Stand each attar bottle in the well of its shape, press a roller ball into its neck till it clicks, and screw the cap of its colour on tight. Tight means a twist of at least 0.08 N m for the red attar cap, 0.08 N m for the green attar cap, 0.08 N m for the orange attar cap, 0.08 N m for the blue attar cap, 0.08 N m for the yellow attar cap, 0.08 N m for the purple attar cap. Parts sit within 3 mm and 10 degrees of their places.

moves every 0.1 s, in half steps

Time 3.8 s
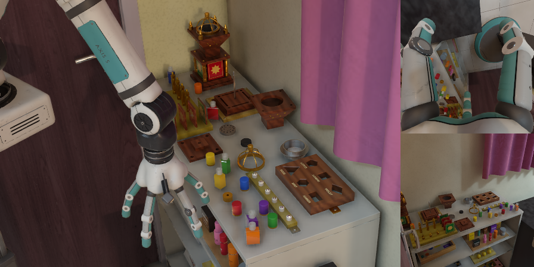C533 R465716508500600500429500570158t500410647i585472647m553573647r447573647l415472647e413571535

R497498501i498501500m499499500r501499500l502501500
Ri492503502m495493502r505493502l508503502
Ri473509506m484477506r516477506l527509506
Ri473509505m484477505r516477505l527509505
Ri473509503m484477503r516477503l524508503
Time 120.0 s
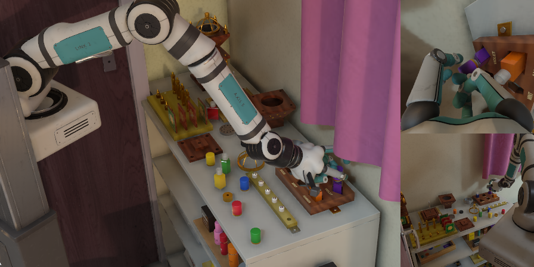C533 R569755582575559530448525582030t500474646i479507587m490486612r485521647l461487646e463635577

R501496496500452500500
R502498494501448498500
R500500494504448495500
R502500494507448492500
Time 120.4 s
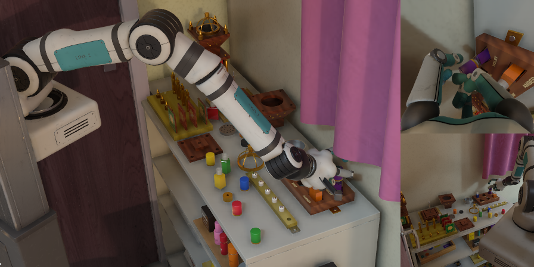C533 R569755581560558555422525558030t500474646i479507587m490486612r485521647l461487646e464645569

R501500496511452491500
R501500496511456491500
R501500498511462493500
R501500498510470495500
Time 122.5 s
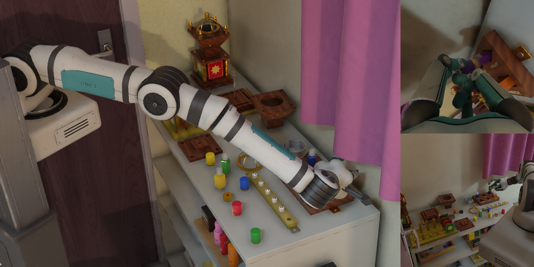C533 R570755581535548580407527525019t500485645i479507587m490486612r488518650l461487646e465674563

R497498503497510501500
R495496503495520503500
R492496504490530505500
R492496506489536507500
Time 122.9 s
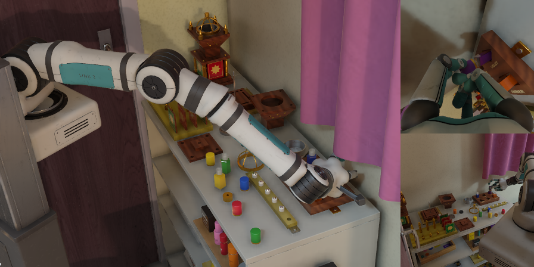C533 R570755581545551573411526536019t500486645i479507587m490486612r487518650l461487646e465661564

R492496506489542509500
R492496506491544508500
R491496508492544506500
R492498506494544504500
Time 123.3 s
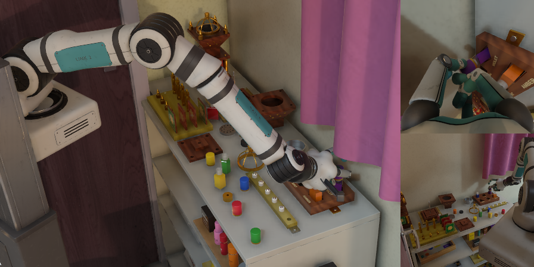C533 R569755581562558552425525561019t500486645i479507587m490486612r488518650l461487646e464643570

R494498506497544503500
R494498506499546502500
R493498508500544500500
R494500506501540498500
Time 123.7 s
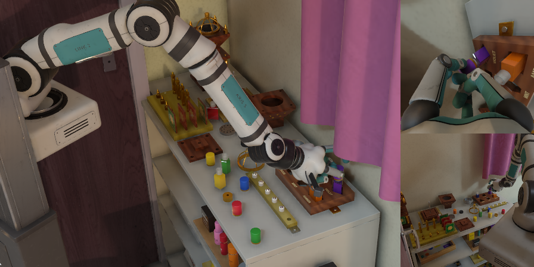C533 R568755582575560529449524582019t500486645i479507587m490486612r488518650l461487646e463635577

R496500505501540496500
R496500505499540496500
R497498508499538496500
R498498506499538496500
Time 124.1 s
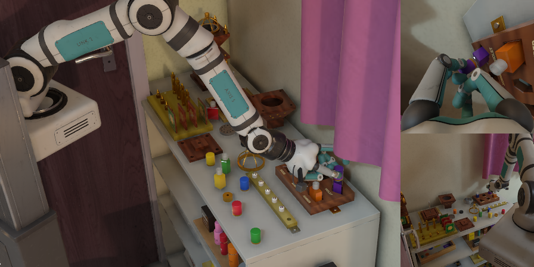C533 R568755583581558507475525594019t500486645i479507587m490486612r487518650l461487646e463632585

R498500506500538494500
R500500506499540489500
R500500506496542486500
R502500507494544485500
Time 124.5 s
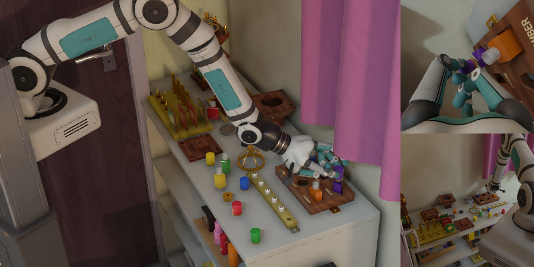C533 R568755583583552482504526596019t500486645i479507587m490486612r488518650l461487646e465634595

R503500505494546485500
R503500505496546488500
R503500505496546492500
R503498505499546497500
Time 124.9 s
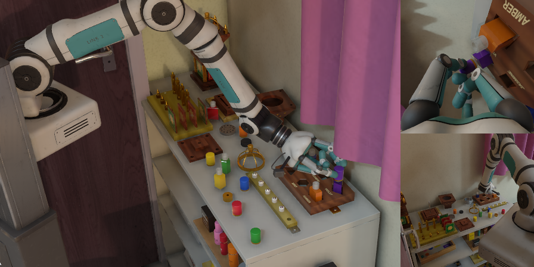C533 R568755584576545454537527589019t500486645i479507587m490486612r488518650l461487646e466641606

R504498506502546501500
R507496504501548503500
R508498503501548503500
R505498504500546500500
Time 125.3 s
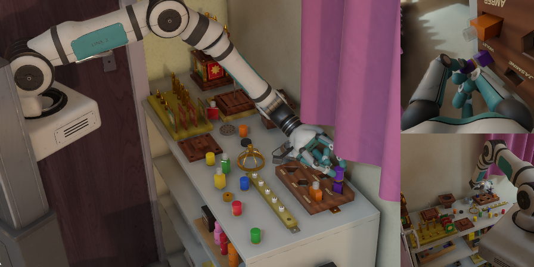C533 R568755585559547434562527574019t500486645i479507587m490486612r488518650l461487646e468649613

R503498503501546498500
R503498503500540500500
R502498501500530500500
R501498498498518499500
